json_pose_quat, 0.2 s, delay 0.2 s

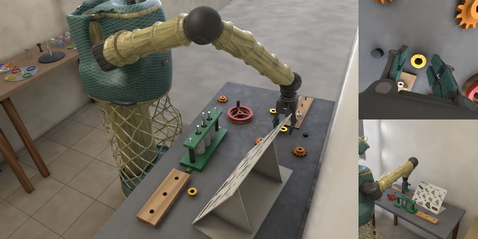R 788 40 34, 1 0 -100, -100 -2 -1, 54. Base. Camera 982 -1028 862, -47 65 -59, 85 52 -10
{"arm": {"position": [0.788, 0.040, 0.034], "rotation": [0.003, -0.714, 0.700, -0.004], "gripper": 0.054}, "base": [0.000, 0.000, 0.000]}

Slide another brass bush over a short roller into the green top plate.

{"arm": {"position": [0.788, 0.040, 0.035], "gripper": 0.009}}
